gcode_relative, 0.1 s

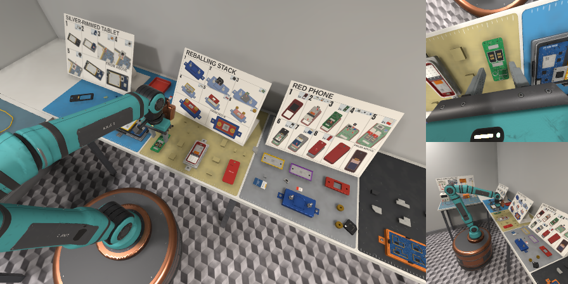R 422 29 45, 0 0 -100, -21 98 0, 52. Camera 108 -433 780, 49 29 -82, 58 -81 6

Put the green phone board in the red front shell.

G4 P0
